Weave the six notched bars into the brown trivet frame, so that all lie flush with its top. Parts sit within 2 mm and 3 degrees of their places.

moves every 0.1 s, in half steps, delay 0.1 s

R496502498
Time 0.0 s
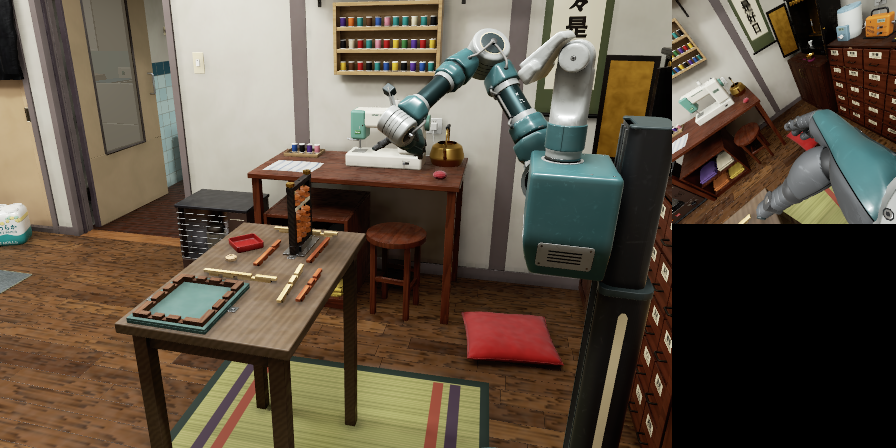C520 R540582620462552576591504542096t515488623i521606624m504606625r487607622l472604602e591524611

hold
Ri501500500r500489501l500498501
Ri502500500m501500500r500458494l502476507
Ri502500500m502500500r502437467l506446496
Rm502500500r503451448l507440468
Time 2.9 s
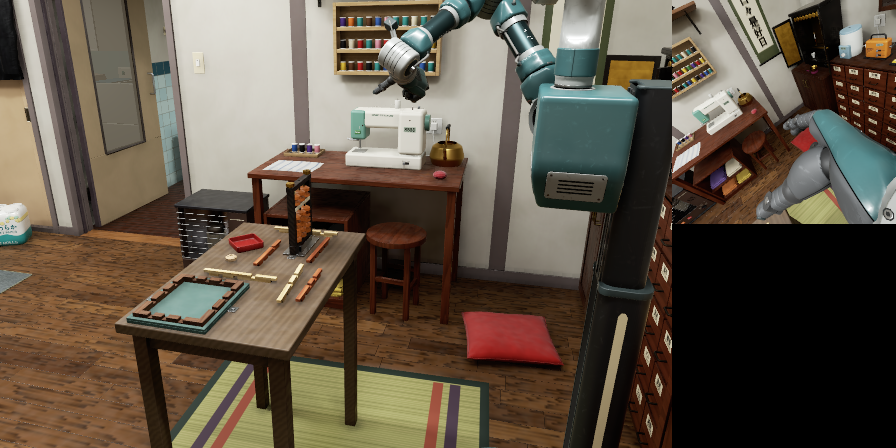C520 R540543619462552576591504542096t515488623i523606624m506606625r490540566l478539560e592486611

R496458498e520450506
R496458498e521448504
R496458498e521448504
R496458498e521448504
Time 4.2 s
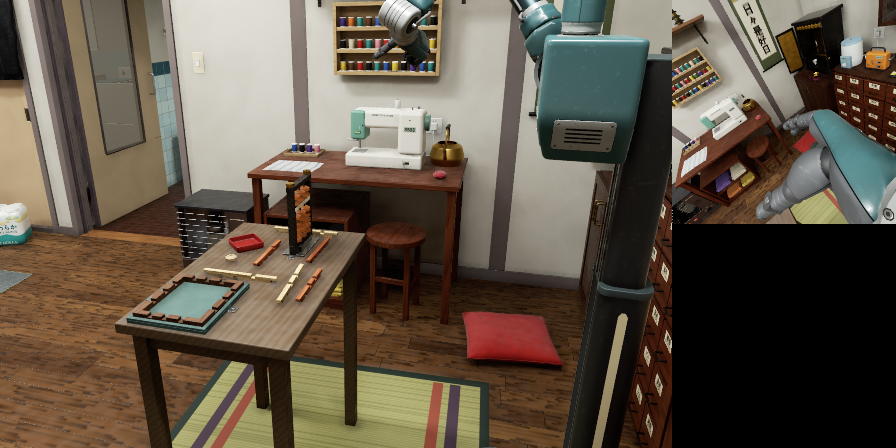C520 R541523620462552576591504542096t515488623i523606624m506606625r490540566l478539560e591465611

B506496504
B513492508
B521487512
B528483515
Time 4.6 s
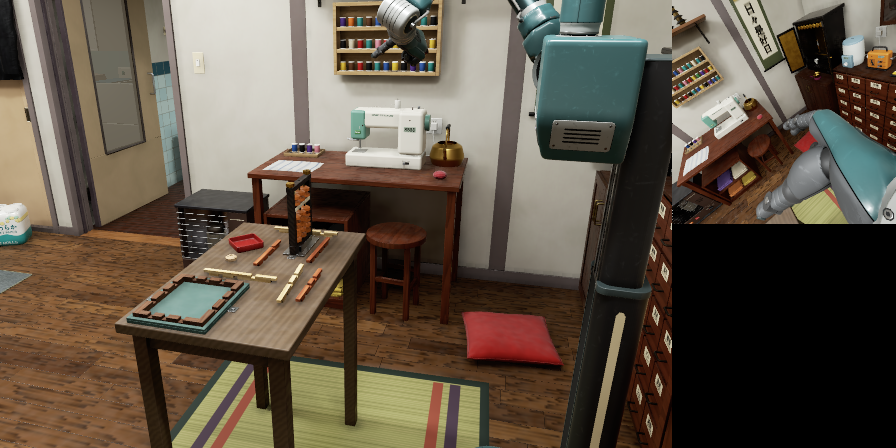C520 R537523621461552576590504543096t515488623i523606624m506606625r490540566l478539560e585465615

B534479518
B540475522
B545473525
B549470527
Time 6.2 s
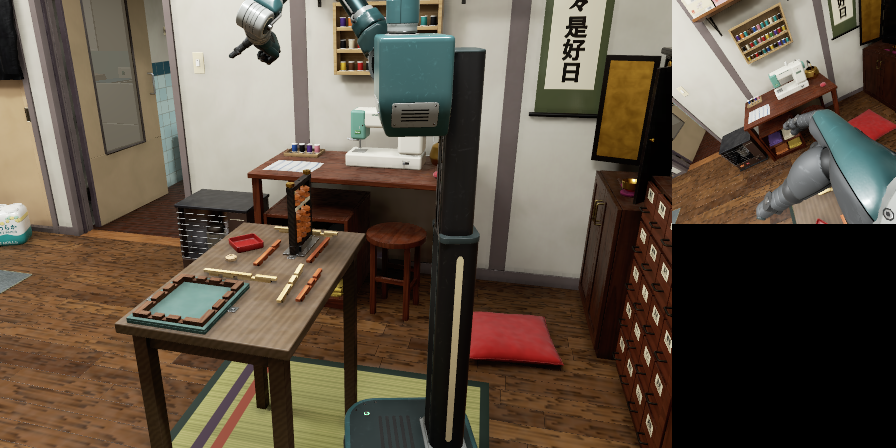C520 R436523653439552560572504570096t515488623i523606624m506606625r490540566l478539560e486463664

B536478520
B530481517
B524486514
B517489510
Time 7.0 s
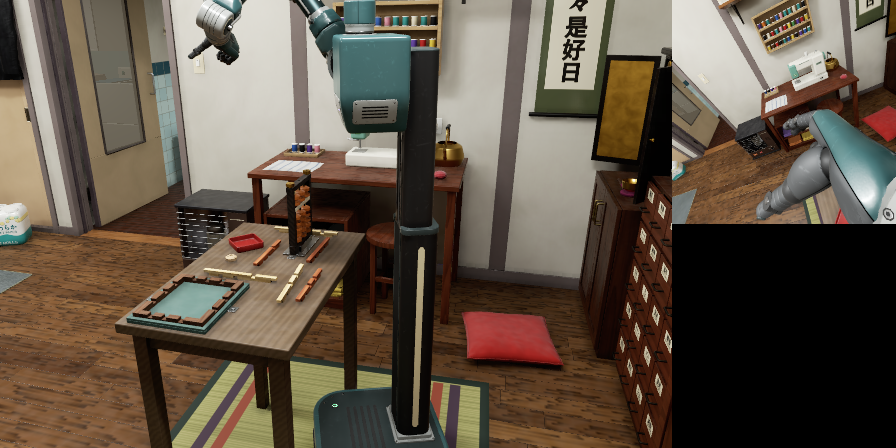C520 R413523656435552555567504574096t515488623i523606624m506606625r490540566l478539560e466463669

hold
hold
hold
hold
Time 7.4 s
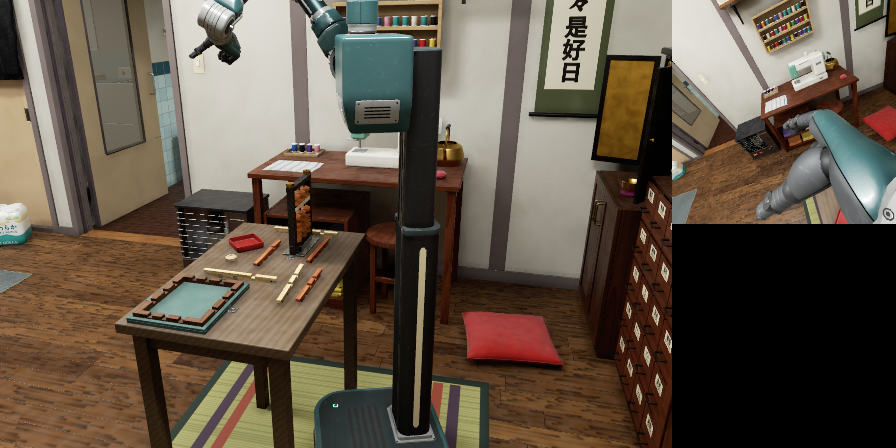C520 R413523656435552555567504574096t515488623i523606624m506606625r490540566l478539560e465464669

hold
R493512496489504503500t500501500i500497501m500499500
R479530494475508510500t500506501i500490501m500493500
R457558492452514514500t500512501i500486501m500488500
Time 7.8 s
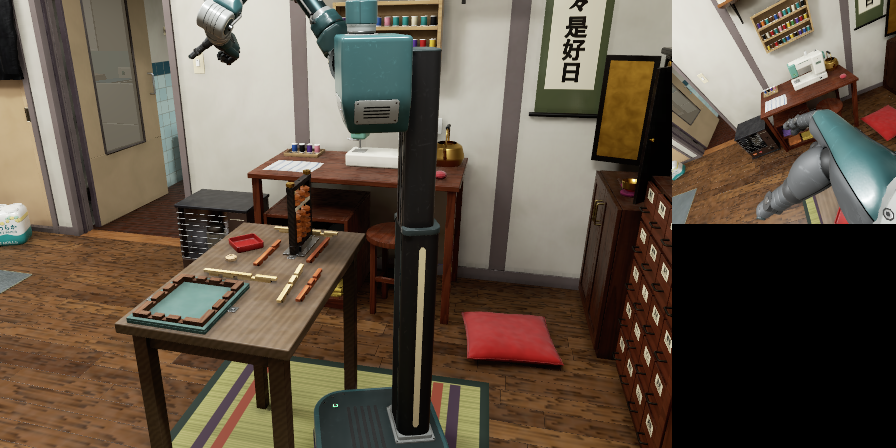C520 R412525656435554554568509573096t515488623i523604625m506606625r490540566l478539560e464465671

R440582485435520518500t500514501i501488500m500488500
R433600477424526517500t500511500i501489500m500488500
R435610469419528513500t500510500i500489500m500488500
R440612460419532510500t500512500i500489500m500488500
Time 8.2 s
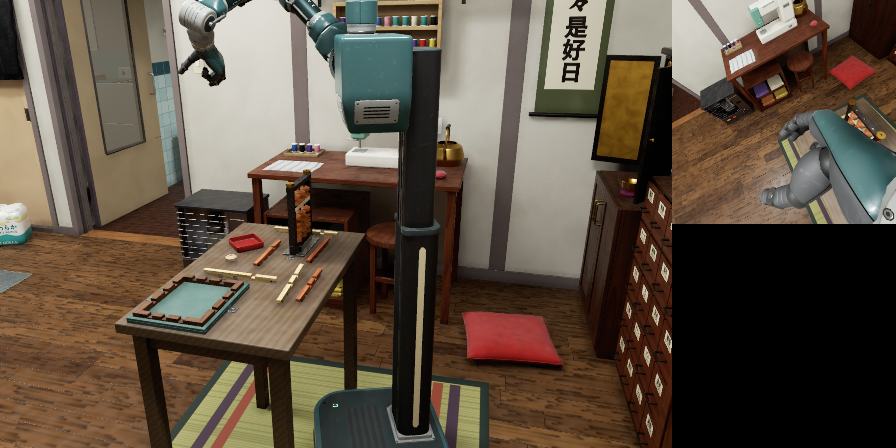C520 R399543652436568536575545548069t515504624i524586626m506590625r490540566l478539560e457478681

R444612456419534506500t500513500i500489500m500488500
R448612449419538504500t500511500i500488500m500488500
R451612446419542504500t500510500i500487500m500488500
R454606445422546503500t500509500i500494500m500489500
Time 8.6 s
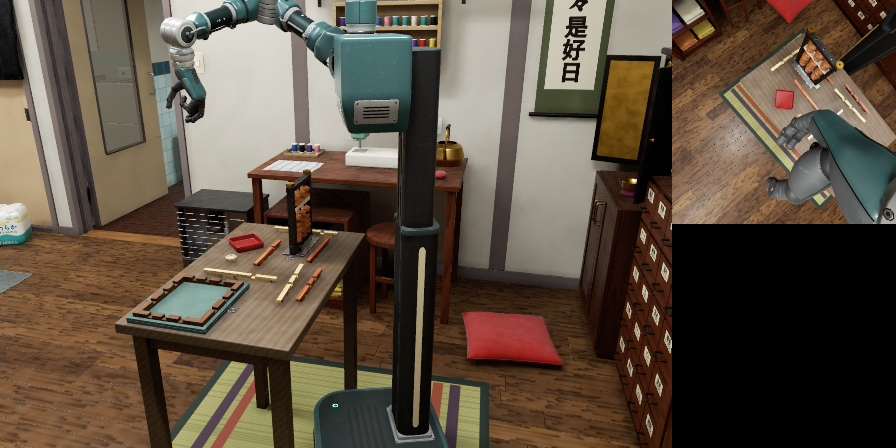C520 R387566641439579510579561496039t515519624i524571626m506574625r490540566l478539560e452496690

R457596449427550503500t500509500i500496500m500495500
R460588450429554502500t500504500m500496500
R466582453433556499500t500501500m500499500
R467576459437560497500t500505499i499496499m500496499r500500499l501500499
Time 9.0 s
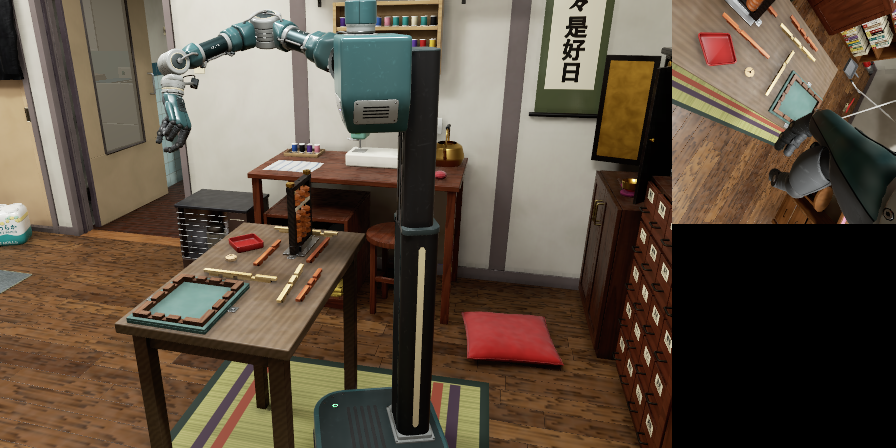C520 R378585631439579492566545440023t515527625i524565626m506565626r490540566l478539560e450514695

R472570463439564496500t500502500i500499500m500499500r499500500l501500500
R475564469443566493500r499500500e510566516
R481560477445568490500m500501500r500500501e508560511
R485556486448570487500i500501500r501500500e511560510
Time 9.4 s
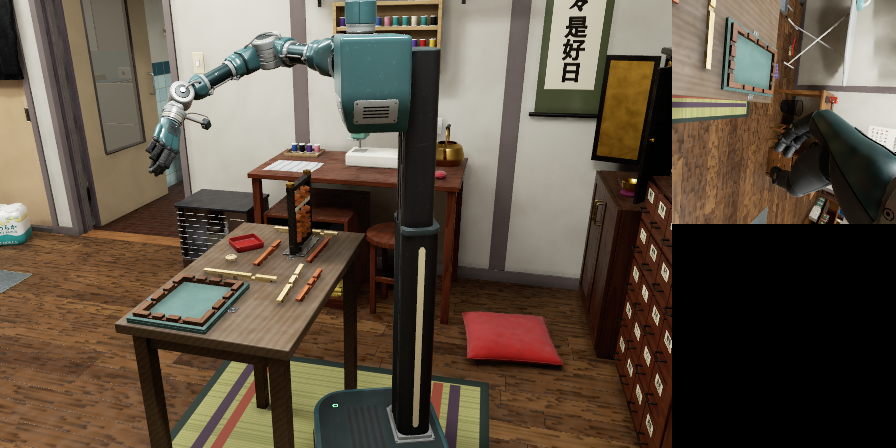C520 R372599624439578487531509405020t515529624i524564626m506564625r490540566l479539560e451527698

R490558493452570484500
R496556498453572483500
R504556505455572479500
R512554513455576477500
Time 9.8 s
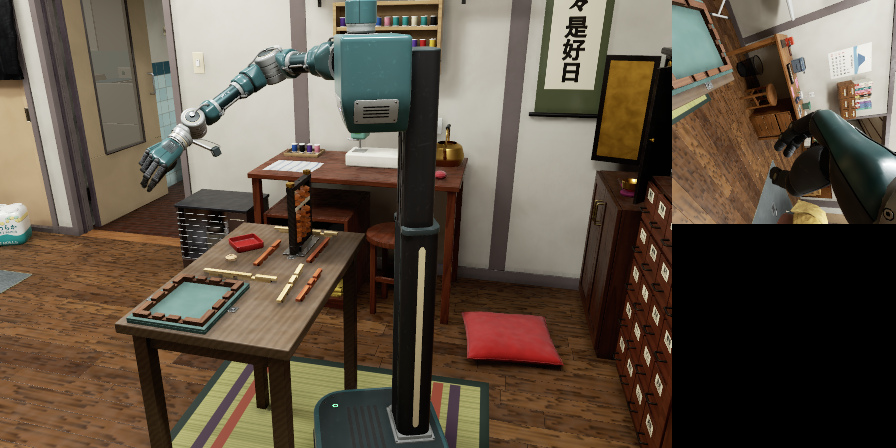C520 R370611624443582491480475405021t515529625i524565626m506564625r491540566l479539560e454538699

R520554519456578475500
R528556525457576474500
R535552529459574475500
R544548533462574474500
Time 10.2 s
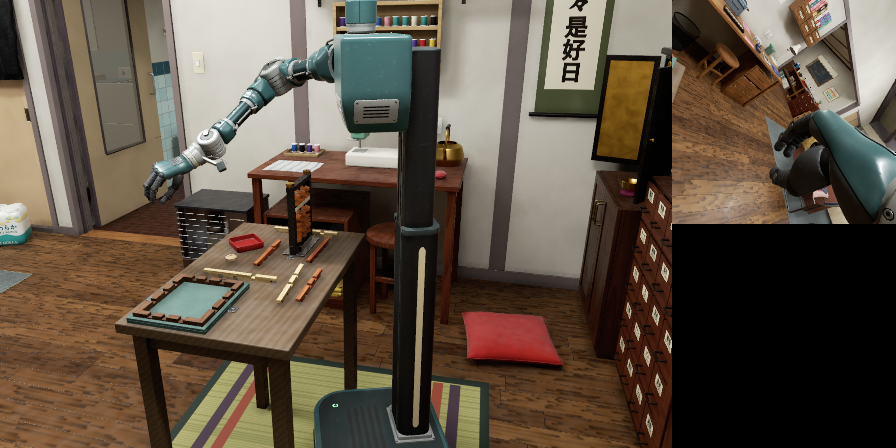C520 R374622629455589492430460441021t515529625i524565626m506564625r491540566l479539560e459547701

R551544537464576475500e522526509
R558538541465576476500e523518512
R562532541467576476500e523516512
R569524544469578477500e527516514
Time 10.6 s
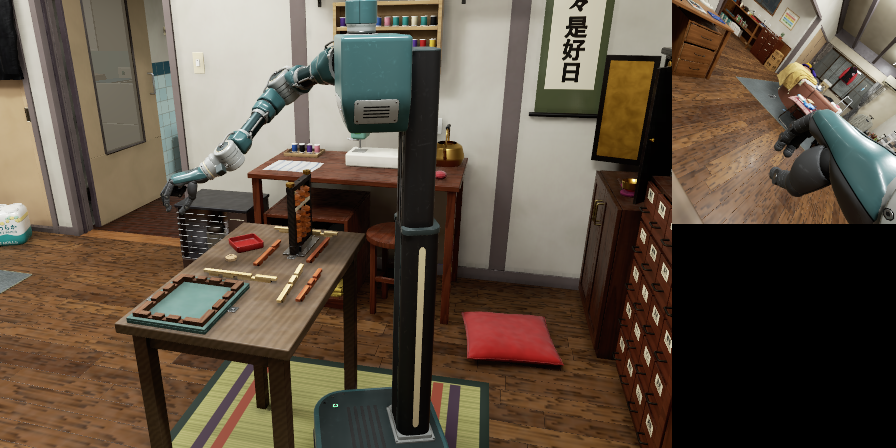C520 R385631637468594488406467497021t515529625i524565626m506564625r491540566l479539560e464552703

R577518548470580480500e528512515
R584512552472580481500e529504517
R586508555475582483500
R593506559480582483500
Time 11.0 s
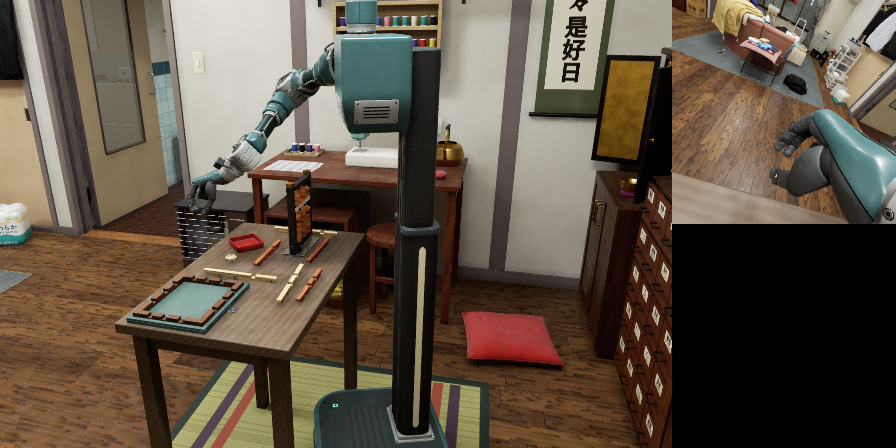C520 R401634648474595484417486555021t515529625i524565626m506564625r491540566l479539560e470554707

R600508564483582480500
R604516569489580477500
R608522573495578475500e526490515
R610530574499574470500e522488514
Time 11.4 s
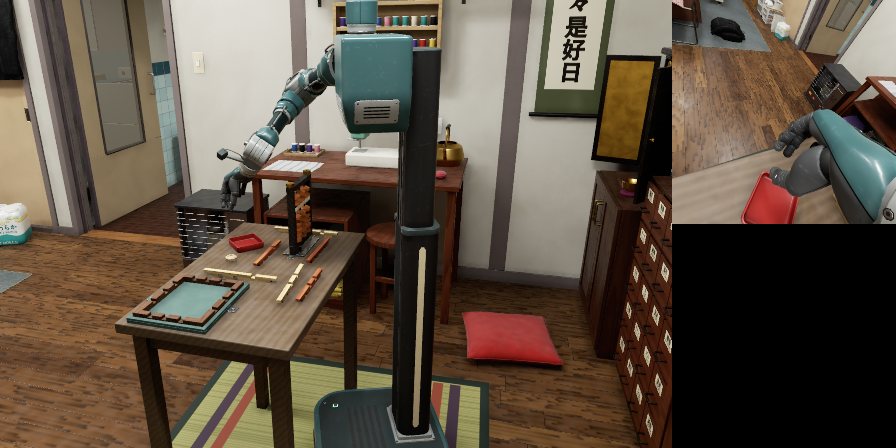C520 R422637662480597488461503592021t515529625i524565626m506564625r491540566l479539560e476554710

R613538573504568466500
R615546570505564460500
R612548566506560458500
R593544552503548463500
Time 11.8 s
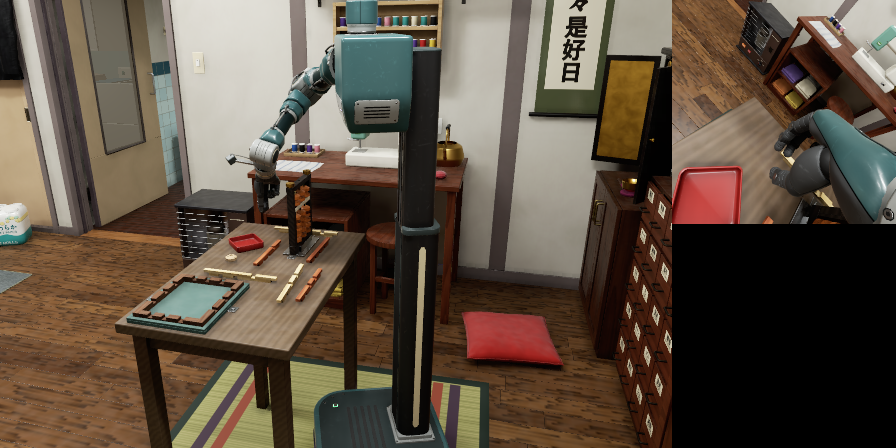C520 R446645677500600495509505599021t515529625i524565626m506564625r491540566l479539560e481553713

R567540536503534472500
R536534518501518485500
R513528505
R503518499
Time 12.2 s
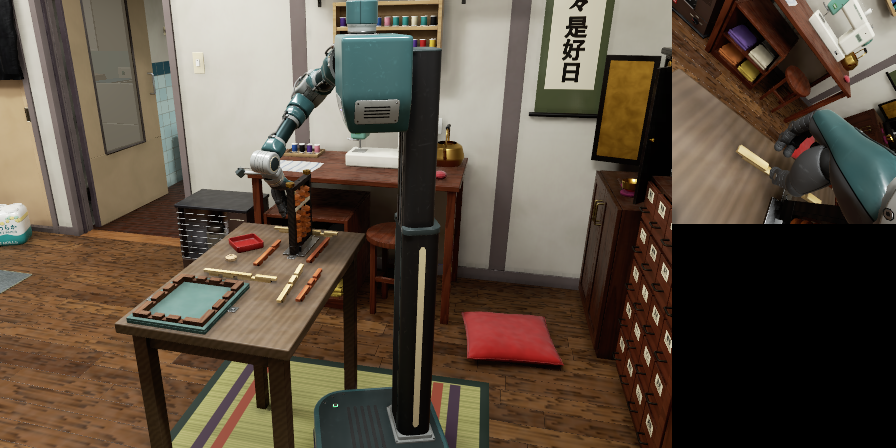C520 R458652684516599495530500595021t515529625i524565626m506564625r491540566l479539560e482555712

R501512498
R501506498500500500500
hold
hold
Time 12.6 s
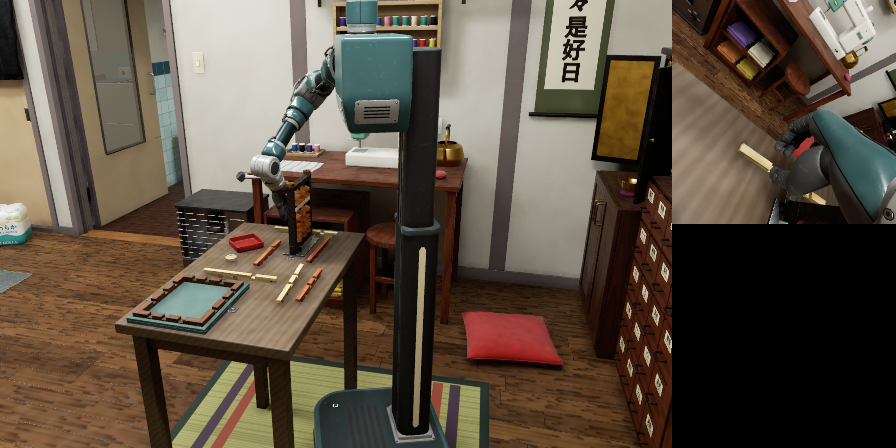C520 R458654684516599495530500595021t515529625i524565626m506564625r491540566l479539560e482556712

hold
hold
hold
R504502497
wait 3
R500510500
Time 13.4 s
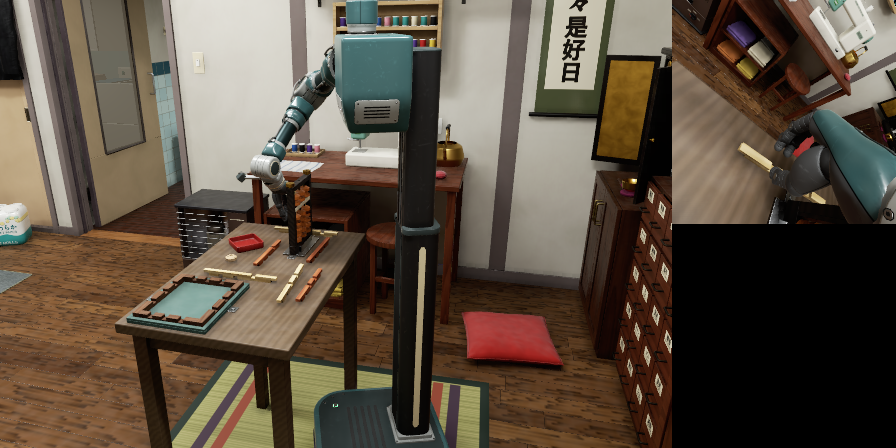C520 R458654684516599495530500595021t515529625i524565626m506564625r491540566l479539560e482556712

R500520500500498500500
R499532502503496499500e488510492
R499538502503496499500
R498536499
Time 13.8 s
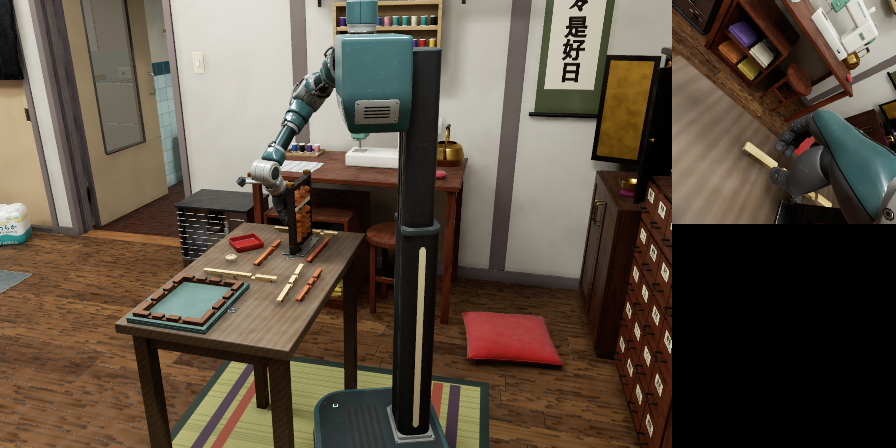C520 R458660684517599496528499596021t515529625i524565626m506564625r491540566l479539560e480559710

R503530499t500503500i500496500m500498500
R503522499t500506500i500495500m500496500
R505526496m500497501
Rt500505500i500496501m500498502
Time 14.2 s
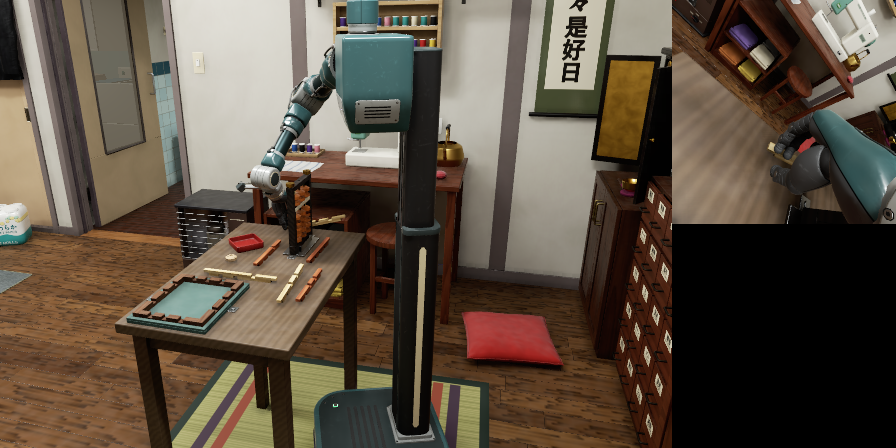C520 R457662686516599498528497596010t515534625i523560625m506558623r491540566l479539560e479561709

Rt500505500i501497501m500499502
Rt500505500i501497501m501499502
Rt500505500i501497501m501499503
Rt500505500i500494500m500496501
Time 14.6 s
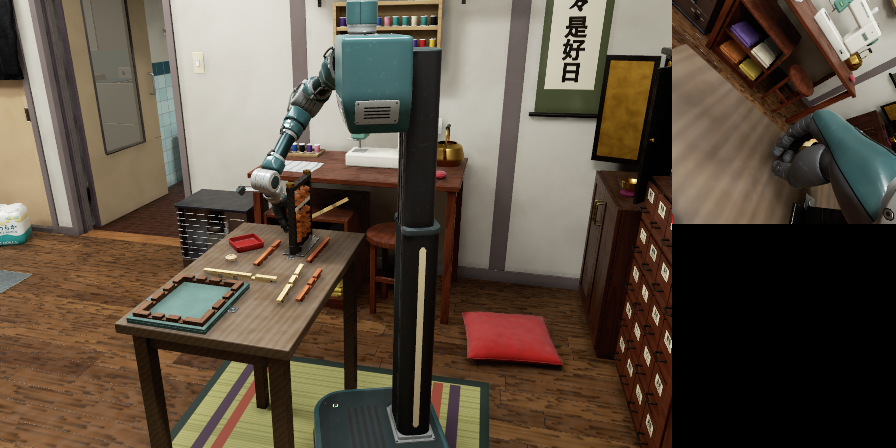C520 R458665685517598497528498596001t515539625i524555626m507555625r491540566l479539560e479562708

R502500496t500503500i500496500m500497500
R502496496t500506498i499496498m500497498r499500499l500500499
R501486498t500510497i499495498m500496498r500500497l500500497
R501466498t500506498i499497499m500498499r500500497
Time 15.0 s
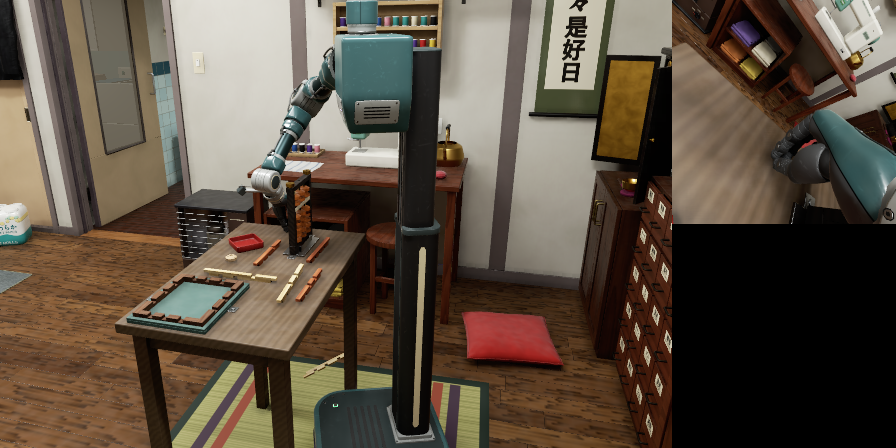C520 R458664685517599496528499596000t515543624i524551625m507552625r490540565l479539559e479561708

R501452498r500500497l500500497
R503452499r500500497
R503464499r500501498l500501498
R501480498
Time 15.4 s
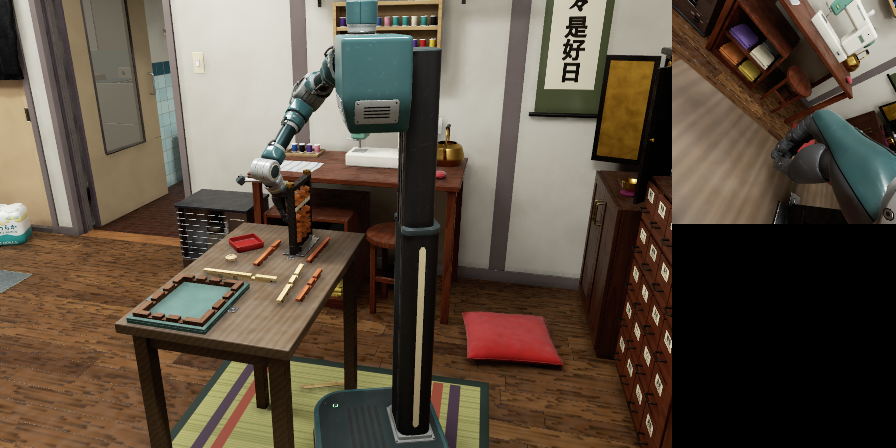C520 R458655685517599496528499596000t515543624i524551626m507552625r490540561l479539556e481556711

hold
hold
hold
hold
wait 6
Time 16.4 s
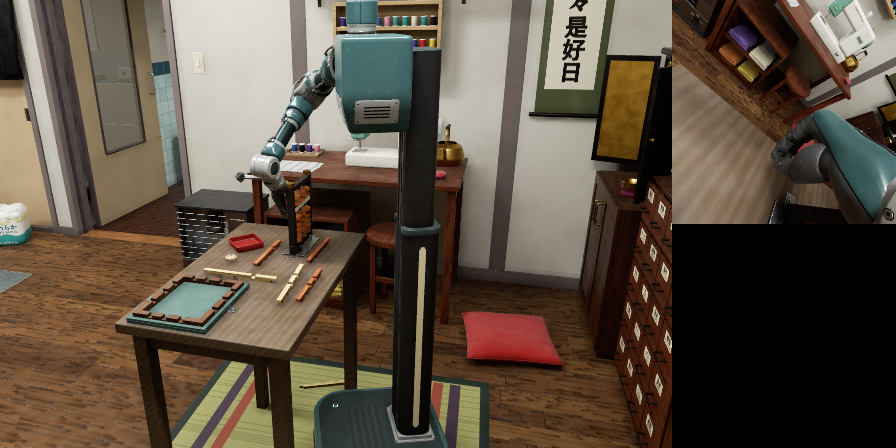C520 R458654685517599496528499596000t515543624i524551626m507552625r490541561l479540555e482556712

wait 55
R504500500
R507496513499498502500t500502499i500499499m500500499
R510492528498496504500t500495500i501508501m500506500r500500502l500500502
R517484556497494505500t500488500i500512500m500511500r500499504l500499504
R524476580495490506500t500486500i500512499m500511500r500499505
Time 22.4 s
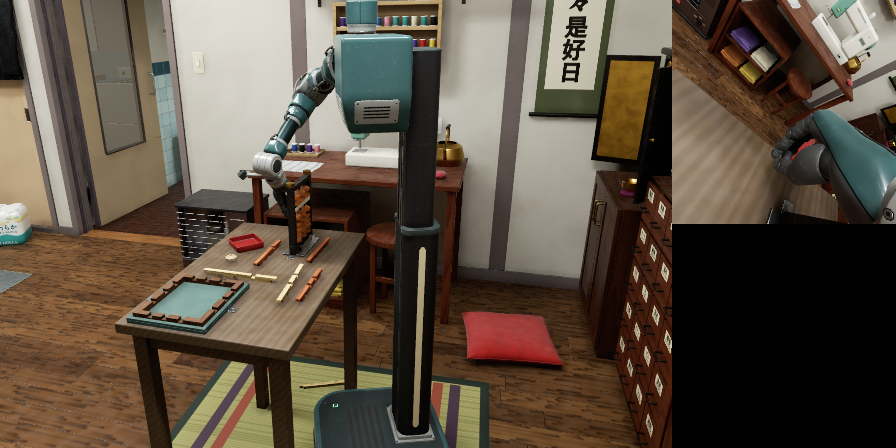C520 R459652691515599495526501597004t515538624i524558626m507558625r491540563l478540557e486551715

R528470595493488510500i499507499r500500502
R530468600495488511500t500495500r500500501l501500501
R530468600495488511500
R529468602495488511500i500501500
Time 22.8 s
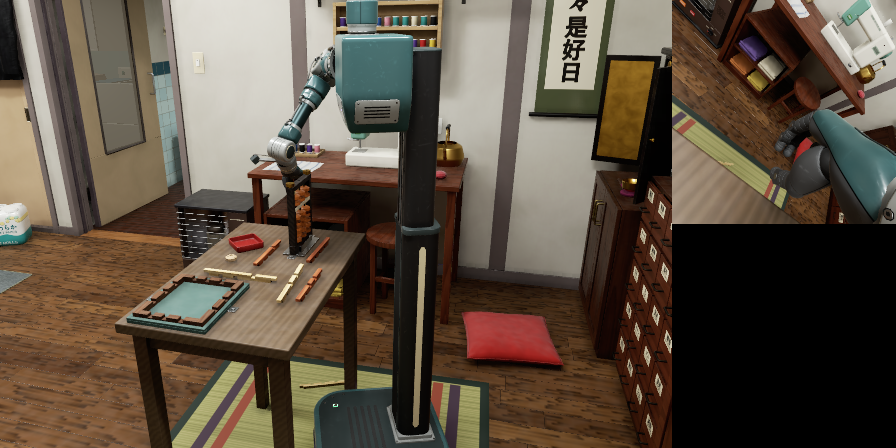C520 R464646711509599492517507598021t515529624i523565625m507565625r491540566l479539559e500535721

R529468602493488510500
R530468600493488510500
R529470598495488511500e553438498
R526472590495488509500
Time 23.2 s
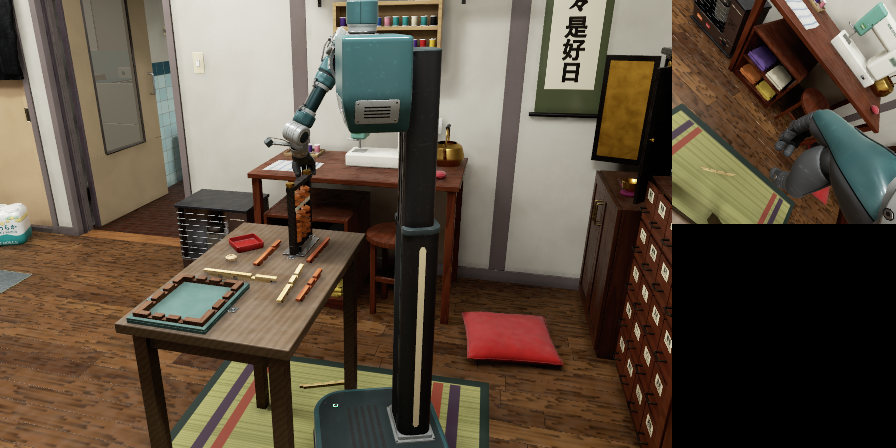C520 R470640732503599487508513599022t515528624i523565625m507565625r491540566l479539559e511520722

R519478568496492507500
R514486543498494504500
R506494519
hold
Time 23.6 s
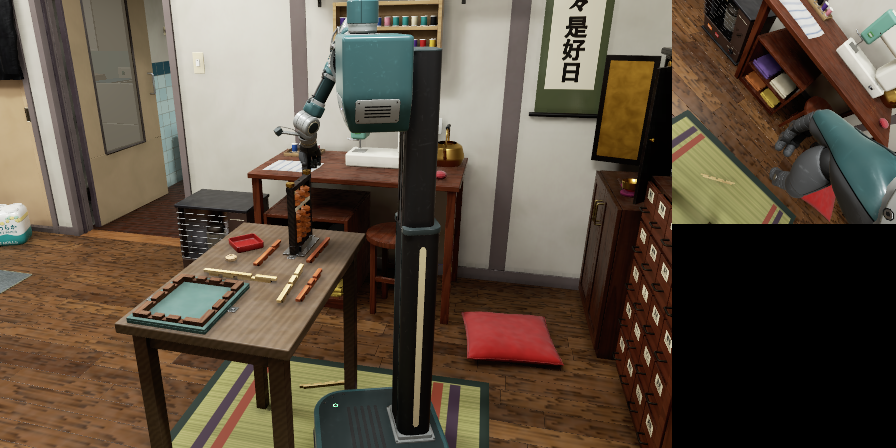C520 R472636743500599485502515599022t515528624i523566625m507565625r491540566l479539559e515514721

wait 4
R499502497
hold
hold
hold
B497500500
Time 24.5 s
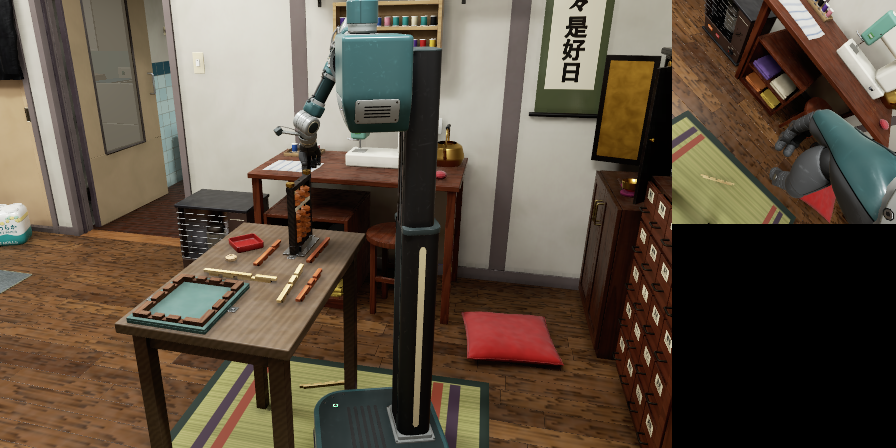C520 R472636743500599485502515599022t515528624i523566625m507565625r491540566l479539559e515515721

B488499500
B475498500
B463496500
B453495499
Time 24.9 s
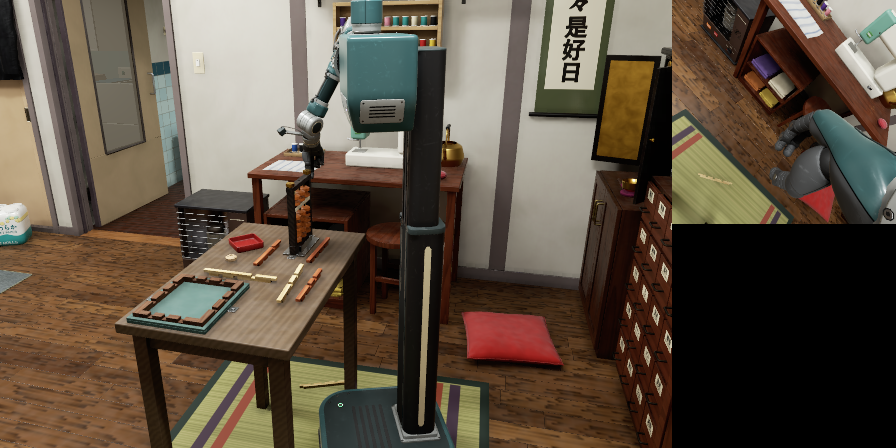C520 R480636744500599485502515599022t515528624i523566625m507565625r491540566l479539559e523514723

B446494499
B443494500
B444494500
B448495500
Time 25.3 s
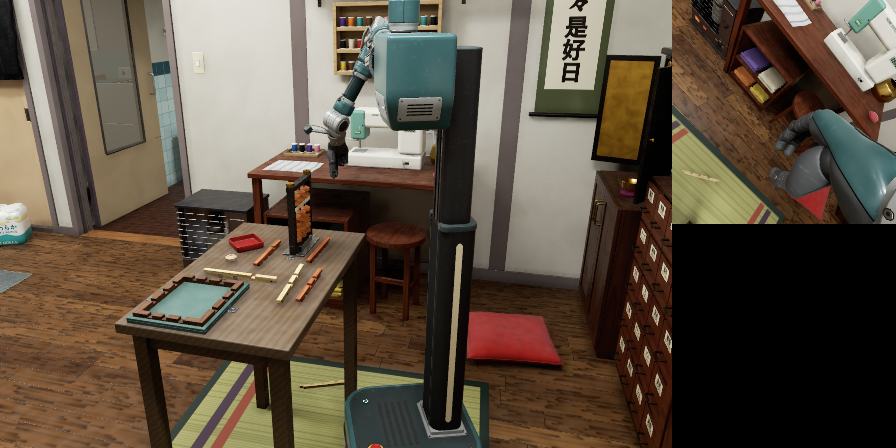C520 R503636749500599485502515599022t515528624i523566625m507565625r491540566l479539559e546515727

B455495500
B465496500
R497502496500500500500 B477497500
B490499500
